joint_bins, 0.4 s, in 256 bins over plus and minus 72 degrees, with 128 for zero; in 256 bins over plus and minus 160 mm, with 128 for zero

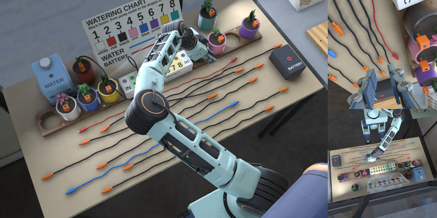R joints -36 71 -69 89 36 52 67, 565 -198 180, -7 -57 -82, 99 -11 0, 24. Torso joints 436. Base. Camera 47 268 1200, 36 -18 -92, -45 -89 -1

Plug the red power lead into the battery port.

134 144 133 125 128 106 126 44 128 128 128 128
